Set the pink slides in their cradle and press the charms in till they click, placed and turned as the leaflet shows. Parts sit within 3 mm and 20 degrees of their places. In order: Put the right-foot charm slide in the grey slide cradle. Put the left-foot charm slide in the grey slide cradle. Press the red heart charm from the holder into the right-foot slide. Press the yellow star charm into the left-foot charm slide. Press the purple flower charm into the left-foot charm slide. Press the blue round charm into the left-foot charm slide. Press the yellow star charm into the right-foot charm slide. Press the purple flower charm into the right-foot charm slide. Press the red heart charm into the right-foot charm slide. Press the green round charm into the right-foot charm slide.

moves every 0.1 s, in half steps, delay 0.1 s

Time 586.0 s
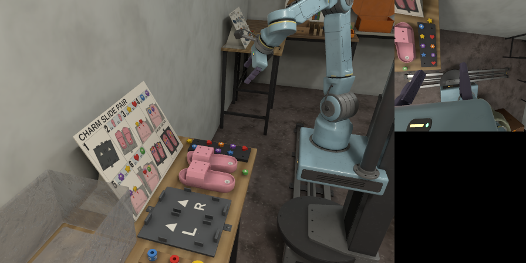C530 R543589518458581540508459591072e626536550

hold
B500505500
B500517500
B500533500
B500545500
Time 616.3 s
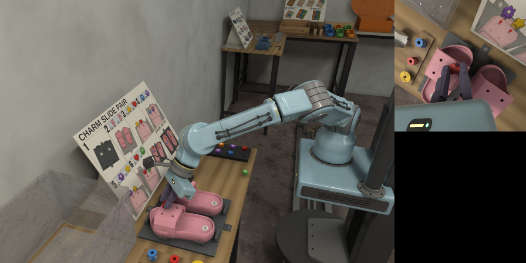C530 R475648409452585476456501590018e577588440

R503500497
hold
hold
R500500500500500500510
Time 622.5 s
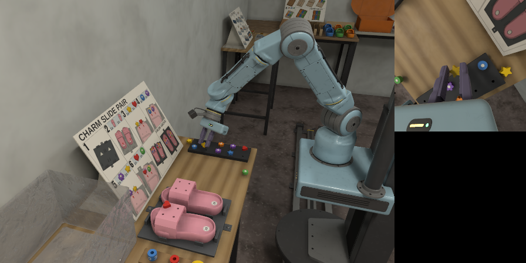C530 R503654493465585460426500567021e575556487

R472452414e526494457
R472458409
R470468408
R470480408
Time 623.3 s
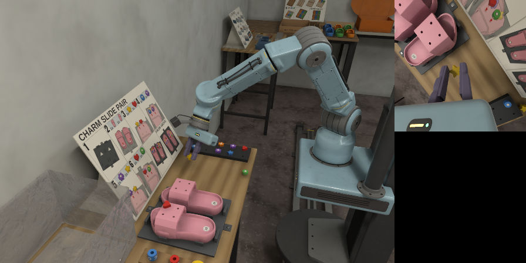C530 R490640450465585461426500567021e580558469

R470502404500500500500e489542445
R470500404e488546447
R468500403
R468500405
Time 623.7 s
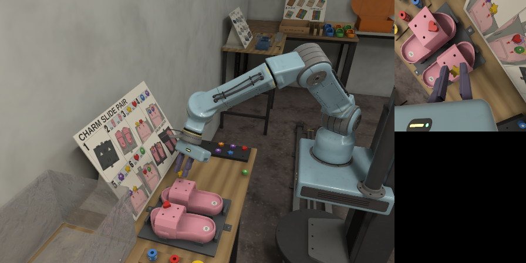C530 R483640429465585461426500567021e578567458

R470500404
R470502408
R472502420
R480504441
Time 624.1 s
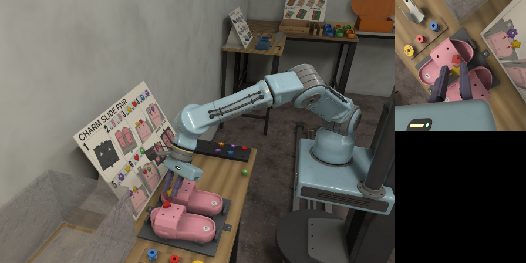C530 R478641411464585461426500567021e573580449

R487508464500502500500
R494508484
hold
R500500500
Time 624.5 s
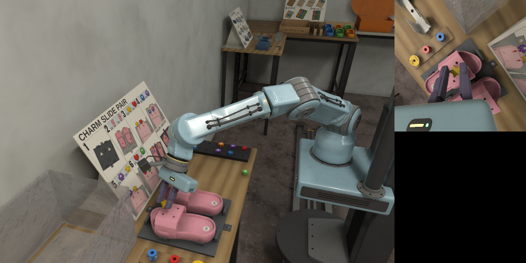C530 R475642402464585461427500568021e570588446

R500502500
hold
hold
hold
R494506493500506500500
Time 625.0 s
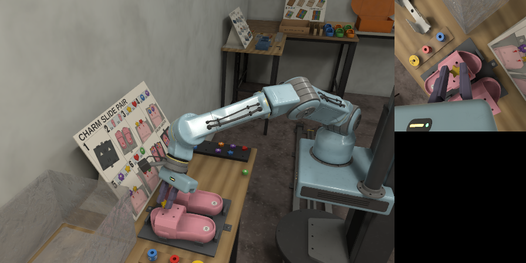C530 R475642402464585461427500568021e570588446

R490512489500512500500
R491518490500512500500
R496516494500508500500
R497516497
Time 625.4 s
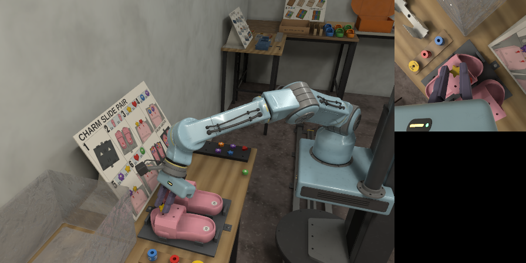C530 R473644400462585464431500573021e569591444

R498512499
R500512500
R502516501
R500520500
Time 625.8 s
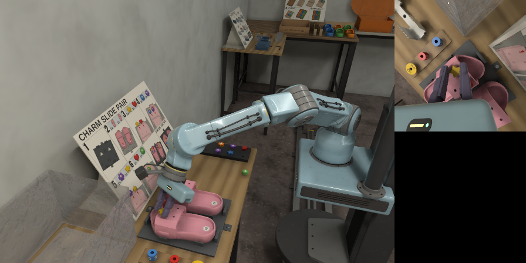C530 R473647399461585464432500574021e569592444

R500526500
R500530500
hold
R500516500503500497500
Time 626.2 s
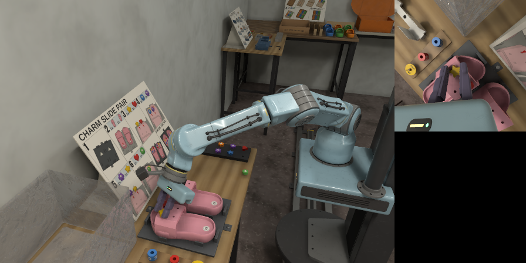C530 R473648399460584463432500574021e569592444

R500506500
R498504499
hold
R500504500
